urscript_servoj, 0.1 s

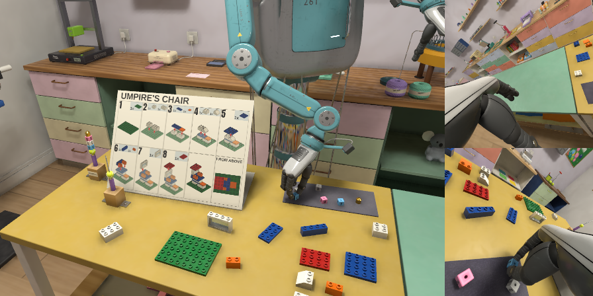R joints 28 12 -59 61 0 -89 126, 406 -222 23, 0 0 -100, 21 -98 0, 3, tips 16 33 124, 16 58 125, 7 44 70. L joints 47 44 -55 134 32 -99 66, 400 171 349, 0 0 -100, -100 0 0, 96, tips 15 12 123, 21 -106 124, 4 -106 125. Torso joints 523. Base. Camera 1033 -637 580, -83 27 -49, 32 95 -2
servoj([0.4803, 0.2129, -1.0210, 1.0636, -0.0079, -1.5614, 2.2061]) # right
rq_move(247) # right
set_thumb([0.016, 0.033, 0.124]) # right
set_index([0.016, 0.058, 0.125]) # right
set_middle([0.007, 0.044, 0.070]) # right
servoj([0.8168, 0.7741, -0.9522, 2.3368, 0.5595, -1.7193, 1.1546]) # left
rq_move(0) # left
set_thumb([0.015, 0.012, 0.123]) # left
set_index([0.021, -0.106, 0.124]) # left
set_middle([0.004, -0.106, 0.125]) # left
set_torso([0.523])
set_base([0.000, 0.000, 0.0000])

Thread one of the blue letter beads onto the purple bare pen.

servoj([0.4830, 0.2957, -1.0384, 1.2336, 0.0338, -1.6531, 2.1900]) # right
rq_move(255) # right
set_thumb([0.016, 0.044, 0.121]) # right
set_index([0.017, 0.048, 0.122]) # right
set_middle([0.007, 0.044, 0.067]) # right
servoj([0.8166, 0.7732, -0.9532, 2.3369, 0.5582, -1.7198, 1.1551]) # left
set_base([0.000, 0.000, 0.0002])
